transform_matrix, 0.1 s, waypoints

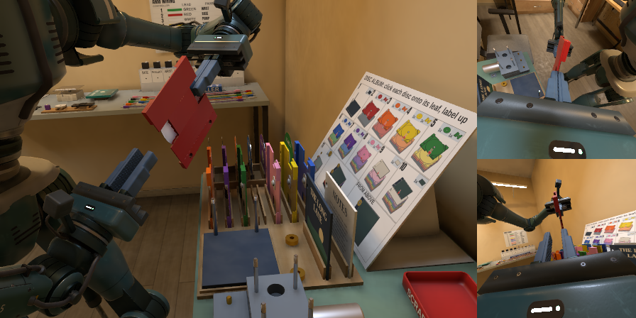R 303 3 215, 21 85 49, 97 -23 -1, 20. L 347 138 299, -19 -82 -53, -97 23 0, 0. Base. Camera 603 -435 421, -28 88 -39, 96 29 -5
right matrix: -0.110 0.972 0.207 0.303 -0.479 -0.234 0.846 0.003 0.871 -0.006 0.492 0.215; gripper: 0.020
left matrix: -0.120 -0.974 -0.194 0.347 -0.519 0.228 -0.824 0.138 0.846 0.002 -0.533 0.299; gripper: 0.000
base: 0.000 0.000 0.000

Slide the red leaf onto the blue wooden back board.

right matrix: -0.110 0.972 0.207 0.303 -0.480 -0.234 0.845 0.003 0.870 -0.007 0.492 0.215
left matrix: -0.123 -0.971 -0.204 0.344 -0.498 0.238 -0.834 0.130 0.858 -0.001 -0.513 0.297
